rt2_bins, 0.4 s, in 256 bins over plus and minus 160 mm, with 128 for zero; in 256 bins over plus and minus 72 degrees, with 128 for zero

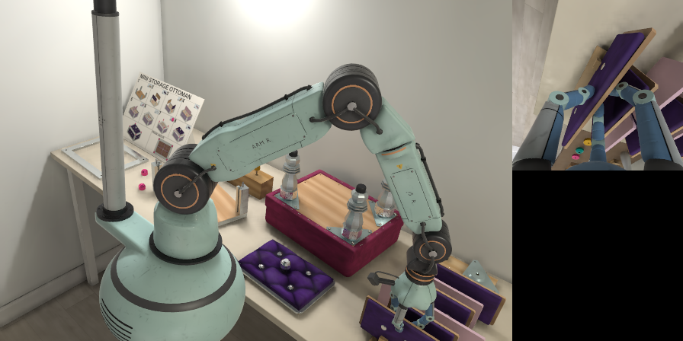R 259 -443 101, 0 -1 -100, 100 -4 0, 22, tips 0 -13 147, 18 12 147, -18 12 147. Base. Camera -518 -605 903, 66 55 -51, 66 -75 6

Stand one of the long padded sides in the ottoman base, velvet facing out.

0 128 127 137 128 128 128 242 128 128 128 128 128 128 128 128 128 128 128 128
